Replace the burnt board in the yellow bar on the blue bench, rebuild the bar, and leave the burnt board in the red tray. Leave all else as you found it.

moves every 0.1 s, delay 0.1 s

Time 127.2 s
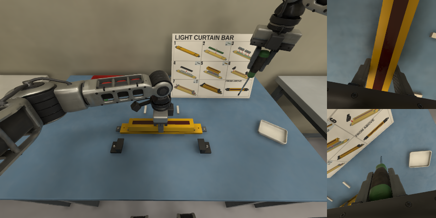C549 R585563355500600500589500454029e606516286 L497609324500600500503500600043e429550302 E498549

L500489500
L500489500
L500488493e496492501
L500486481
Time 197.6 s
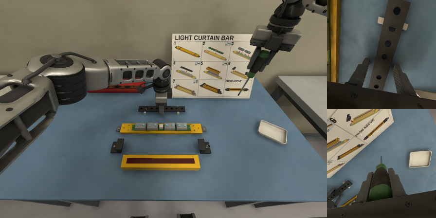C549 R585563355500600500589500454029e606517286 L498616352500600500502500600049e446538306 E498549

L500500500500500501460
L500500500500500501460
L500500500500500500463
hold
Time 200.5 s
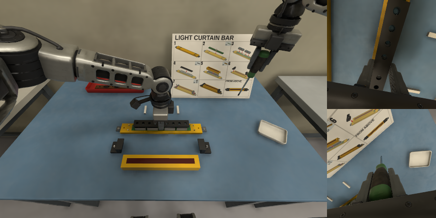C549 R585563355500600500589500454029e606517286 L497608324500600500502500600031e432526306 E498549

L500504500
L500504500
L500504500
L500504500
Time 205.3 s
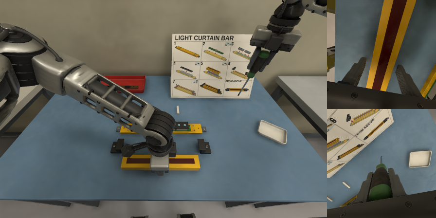C549 R585563355500600500589500454029e606517286 L496615288500600500502500600063e435527307 E498549

L500504500
hold
hold
L500500500500500500460
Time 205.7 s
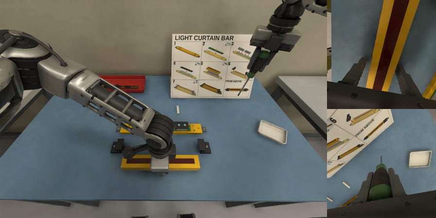C549 R585563355500600500589500454029e606517286 L496616288500600500502500600063e435528307 E498549

L500500500500500500460
L500500500500500500460
L500500500500500500490
L500500500500500500490
L500498500500500500490
L500495500
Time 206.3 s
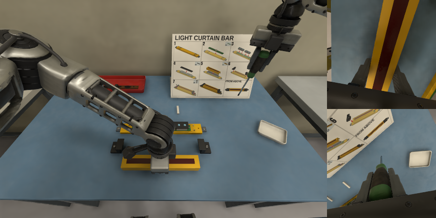C549 R585563355500600500589500454029e606517286 L496616288500600500502500600043e435528307 E498549

L500491500
L500488500
L500486500
L500487500
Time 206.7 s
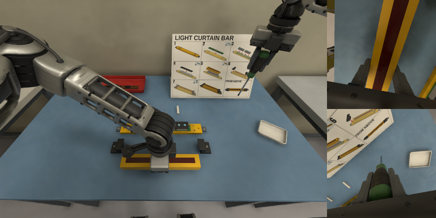C549 R585563355500600500589500454029e606517286 L496612288500600500502500600043e434525307 E498549

L500488500
L500486501
L500481507
L500478514
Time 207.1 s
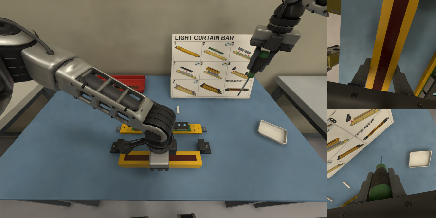C549 R585563355500600500589500454029e606517286 L496606289500600500502500600043e432521306 E498549

L500485529
L501494541
L501498547
L500499548
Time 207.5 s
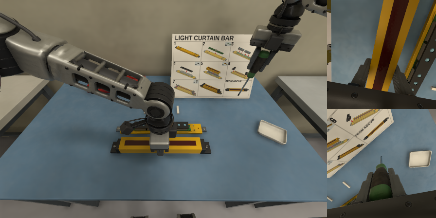C549 R585563355500600500589500454029e606517286 L497601303500600499502501600043e429520306 E498549

L500500547
L500503544e506505501
L500509530
L500513515
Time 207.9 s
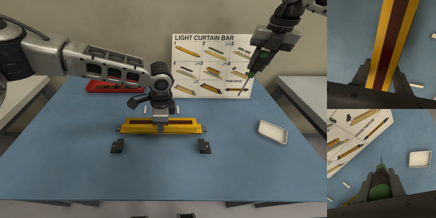C549 R585562355500600500589500454029e606516286 L497601323500600499502501600043e431522306 E498549

L501509505
L500504501
hold
hold
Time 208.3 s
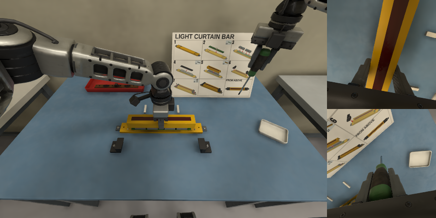C549 R585562355500600500589500454029e606516286 L497604324500600500502500600043e432524306 E498549

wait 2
L500500500
L500502500
L500504500
L500504500
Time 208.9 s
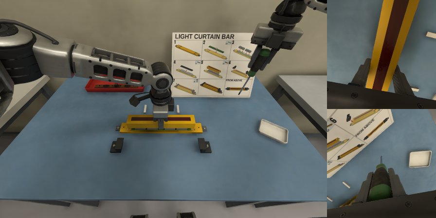C549 R585562355500600500589500454029e606516286 L497605324500600500502500600043e432525306 E498549

L500504500
L500504500
L500505500
L500505500
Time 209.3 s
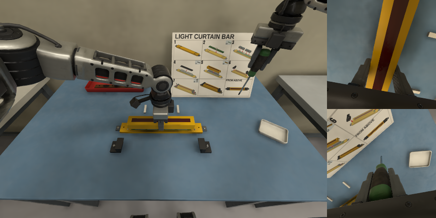C549 R585562355500600500589500454029e606516286 L497607324500600500502500600043e433526306 E498549

L500504500
L500504500
L500504500
L500504499
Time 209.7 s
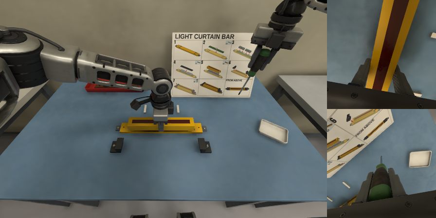C549 R585562355500600500589500454029e606516286 L497610325500600500502500600043e433527306 E498549

L500504499
L500503500
L500502500
hold
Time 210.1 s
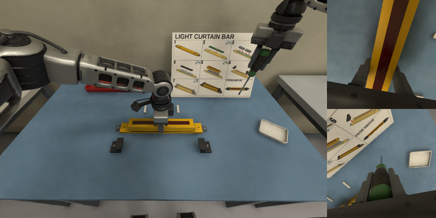C549 R585562355500600500589500454029e606516286 L497611324499600500502500600043e433528307 E498549

hold
hold
L500499500
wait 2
L501500500
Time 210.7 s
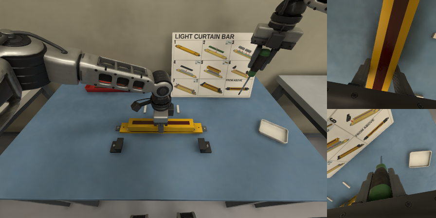C549 R585562355500600500589500454029e606516286 L497611324500600500502500600043e433528306 E498549

L501501500
L500501500
hold
hold
L500501500500500500519
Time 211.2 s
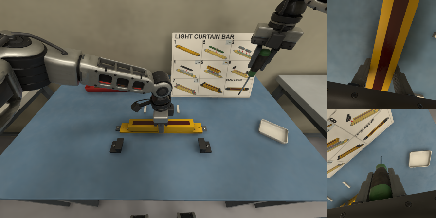C549 R585562355500600500589500454029e606516286 L497611324500600500502500600043e433528307 E498549

hold
hold
hold
L500497500
L500492500
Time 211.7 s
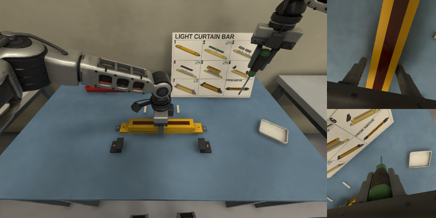C549 R585562355500600500589500454029e606516286 L497611324500600500502500600062e433528307 E498549

L500486500
L500481499e497486499
L503478497e500483499
L509477495
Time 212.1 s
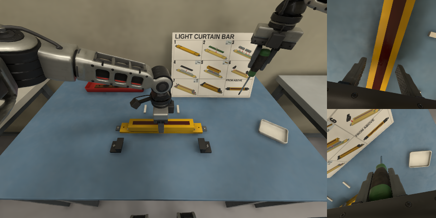C549 R585562355500600500589500454029e606516286 L498605324500600500502500600062e432523306 E498549

L520482489
L532491483
L539499479
L542501478
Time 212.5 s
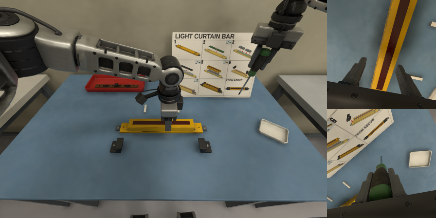C549 R585561355500600500589500454029e606516286 L508598318500600500502500600062e442521307 E498549

L542500478e539500498
L541500477
L541501478
L540504479
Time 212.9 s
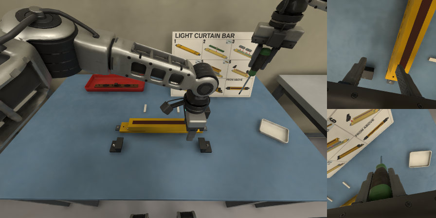C549 R585561355500600500589500454029e606516287 L526598308500600500502500600062e459522305 E498549

L531509483500501500503
L517516490
L506515497
L501508500
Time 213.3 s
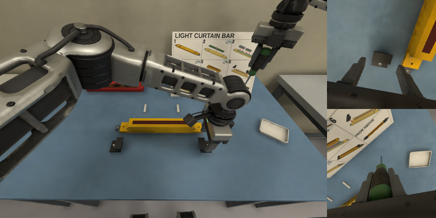C549 R585561355500600500589500454029e606516287 L537603302499600500503500600065e468527302 E498549

hold
L500500500
hold
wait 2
L500508500
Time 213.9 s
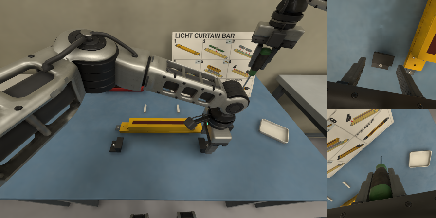C549 R585561355500600500589500454029e606516286 L537604302500600500503500600065e468527302 E498549

L500515501
L500519500
L500518500
L500514500
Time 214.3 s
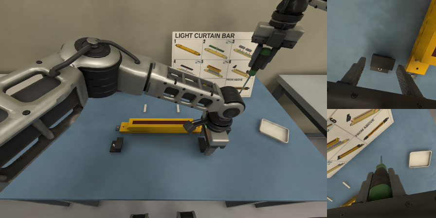C549 R585561355500600500589500454029e606516286 L537611302500600500503500600065e469531302 E498549

L500509501
L499505500
hold
hold
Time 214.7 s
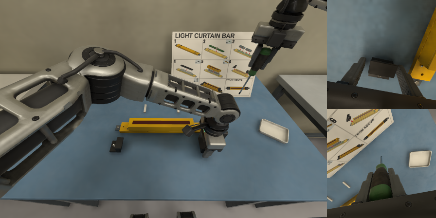C549 R585561355500600500589500454029e606516286 L537614302500600500503500600065e470533302 E498549

L500500500
L500500500500499500460
L500500500500499500460
L500500500500500500460
L500500500500500500490
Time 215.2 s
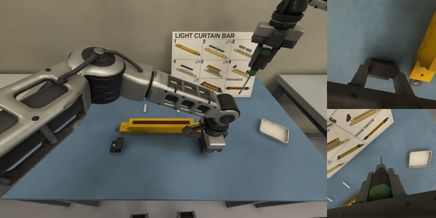C549 R585561355500600500589500454029e606516286 L537614302500600500502500600044e469533302 E498549

L500499500500500500490
L500497500500500500490
L500493500
L500491500
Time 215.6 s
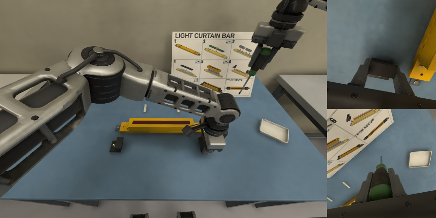C549 R585561355500600500589500454029e606516286 L537612302500600500502500600044e469532302 E498549

L500484503
L499475508
L496475520
L494486537
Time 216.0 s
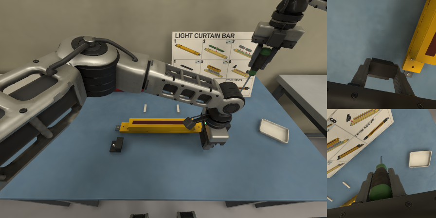C549 R585561355500600500589500454029e606516287 L536603309500600500502500600044e467528303 E498549

L493498544
L494506540
L496510527e504506498
L498510512
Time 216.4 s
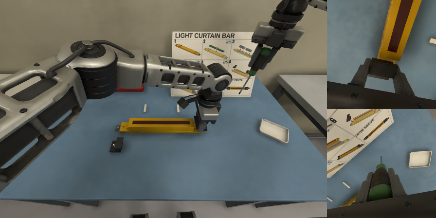C549 R585561355500600500589500454029e606516286 L534605323500600499502501600044e467532303 E498549

L500509502
L501506500
L500503500
hold
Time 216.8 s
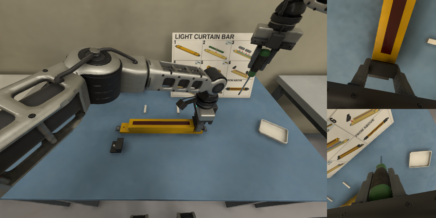C549 R585562355500600500589500454029e606516286 L534609324500600500502500600044e468534302 E498549

hold
L500500500
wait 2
L500501500
L500502500
L498502500
L498503500
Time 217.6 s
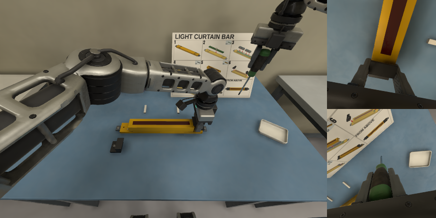C549 R585562355500600500589500454029e606516286 L534609324500600500502500600044e468534302 E498549

L498504500
L499504500
L500504500
L500503500
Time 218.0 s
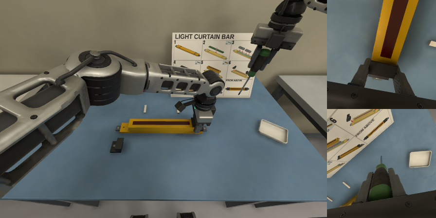C549 R585562355500600500589500454029e606516286 L533611324500600500502500600044e468535302 E498549

L500503500
hold
hold
L500501500500500500520
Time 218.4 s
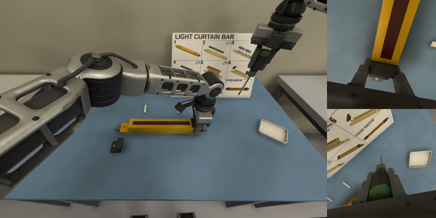C549 R585562355500600500589500454029e606516287 L533612324500600500502500600044e468536302 E498549

hold
hold
hold
hold
L500496500
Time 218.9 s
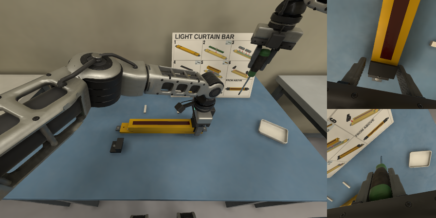C549 R585562355500600500589500454029e606516286 L533612324500600500502500600064e468536302 E498549

L500492500
L500488500
L500484500
L500483500
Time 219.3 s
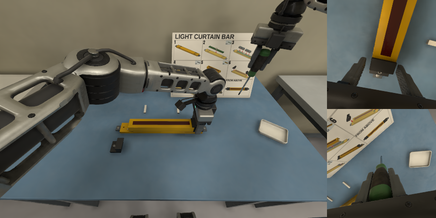C549 R585562355500600500589500454029e606516286 L533607324500600500502500600064e467533303 E498549

L498483499
L488483497
Re500501500 L475484494e472482507
L461490490
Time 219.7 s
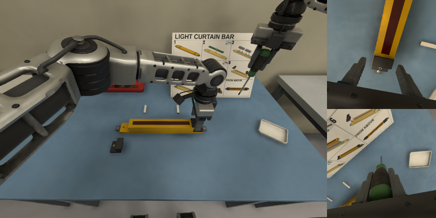C549 R585562355500600500589500454029e606516286 L528600322500600500502500600064e460527305 E498549

L452497487
L449500486
L448500485e450491499
L448500485e451490495
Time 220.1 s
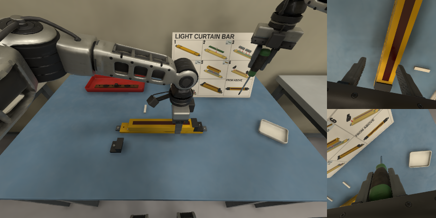C549 R585562355500600500589500454029e606516286 L506599317500600500502500600064e438523307 E498549

L447501485e451492491
L447502485e450494487
L448500486e450494483
L448500486e451495479
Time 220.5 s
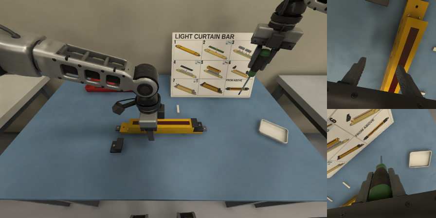C549 R585562355500600500589500454029e606516286 L481599310501600500502500600064e416519302 E498549

L448501486e452497475
L448502486e454499471
L451504487e458502469
L467512490e473506479
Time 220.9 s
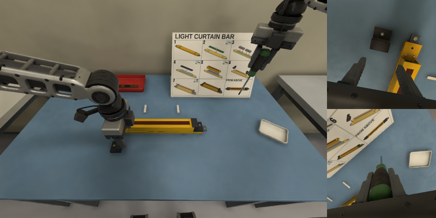C549 R585562355500600500589500454029e606516286 L461599305500600500502500600064e395519289 E498549

L483519495e490508492
L494514498
L498505500
hold
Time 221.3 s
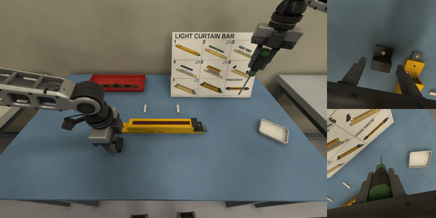C549 R585561355500600500589500454029e606516286 L456605304500600500502500600064e392521287 E498549

hold
L500507501
L500515501
L500519500
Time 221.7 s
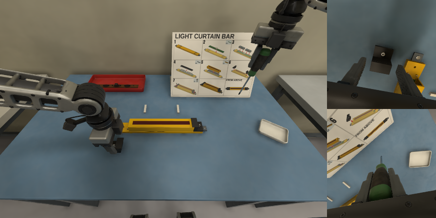C549 R585561355500600500589500454029e606516286 L456608304500600500502500600064e393523288 E498549

L501518500
L500514500
L500510500
hold
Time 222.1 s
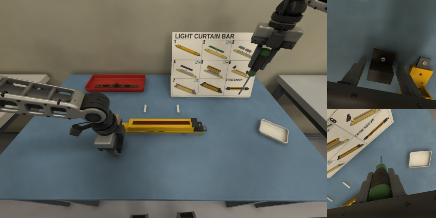C549 R585561355500600500589500454029e606516286 L457614304500600500502500600064e394526289 E498549

L500501500
hold
L500500500501500500460
L500500500501500500460
L500500500500500500460
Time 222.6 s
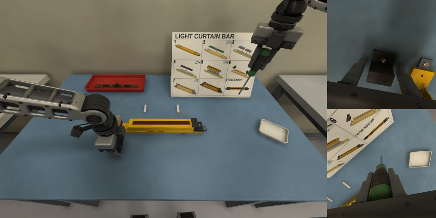C549 R585561355500600500589500454029e606516286 L457614304500600501502499600044e394527289 E498549

L500500500499500500490
L500499500500500500490
L500497500500500500490
L500494500
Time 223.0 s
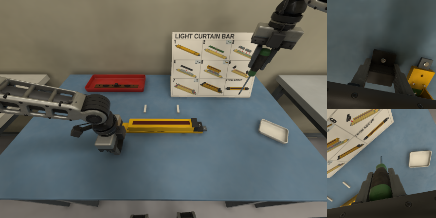C549 R585561355500600500589500454029e606516286 L457614304500600500502500600044e394526289 E498549

L500491500
L500484503
L501474508
L504475520
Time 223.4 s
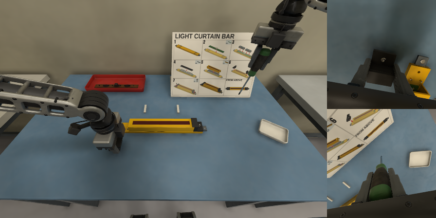C549 R585561355500600500589500454029e606516286 L457609305500600500502500600044e393523288 E498549

L507486537e514491511
L508498544e519498516
L507506541e517504514
L505510527e514507511
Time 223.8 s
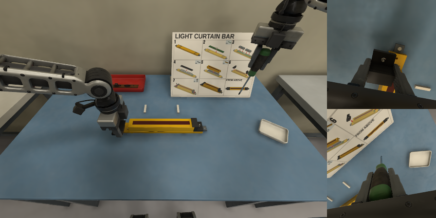C549 R585562355500600500589500454029e606516286 L460605322500600499502501600044e400522293 E498549

L502510512e506507505
L500508502e502503502
L500507500
L500504500
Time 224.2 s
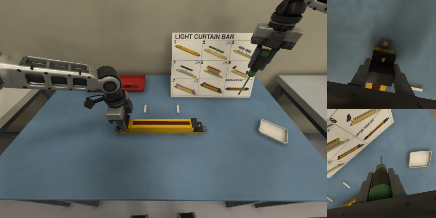C549 R585562355500600500589500454029e606516286 L461609326500600500502500600044e402525295 E498549

hold
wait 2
L500500500
L500501500
L501501500
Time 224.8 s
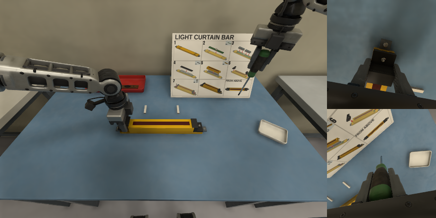C549 R585562355500600500589500454029e606516286 L461609325500600500502500600044e402525295 E498549

L502502499
L502503500
L501504500
L501504500
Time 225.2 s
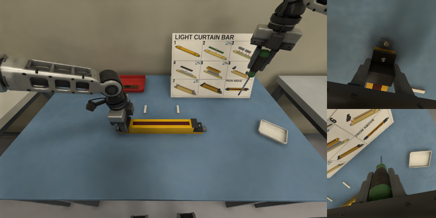C549 R585562355500600500589500454029e606516286 L461611325500600500502500600044e403526296 E498549

L500504500
L500504500
L500503500
hold
